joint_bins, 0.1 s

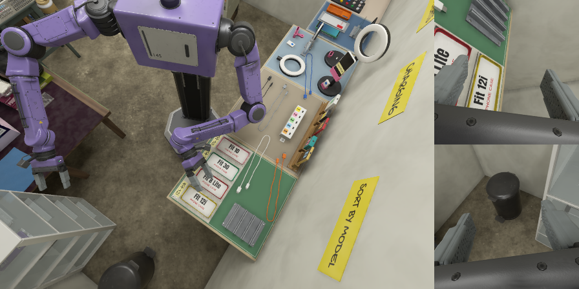R joints 84 64 61 77 25 -3 71, 664 -419 112, 80 22 -56, 26 -97 0, 85. L joints 30 27 120 104 -71 127 92, 546 199 138, 69 59 -42, 68 -31 67, 94. Torso joints 830. Base. Camera 660 230 978, -33 -1 -95, -16 99 5

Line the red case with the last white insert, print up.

done
